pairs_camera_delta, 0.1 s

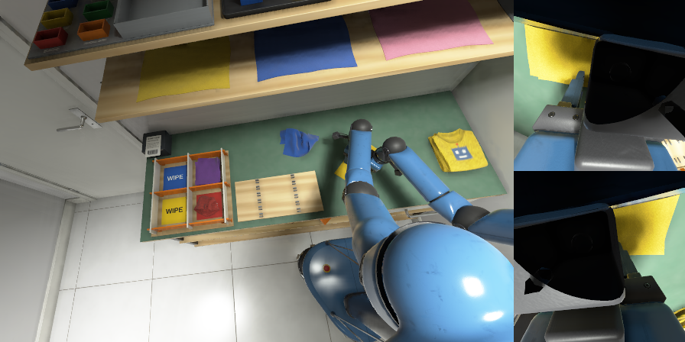R 503 -16 1066, 3 32 95, 63 -75 23, 54. L 437 -65 1093, 19 43 88, -62 75 -23, 54. Base. Camera 1044, -11 -38 -92

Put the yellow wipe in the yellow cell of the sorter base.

R: position x=+1 y=+1 z=+4 rotation rx=-0.1 ry=+0.0 rz=+0.0 grip=-7 | L: position x=+0 y=+2 z=+3 rotation rx=-0.6 ry=+0.2 rz=+0.0 grip=-7 | base forward=+0 left=+0 turn_left=+0.0
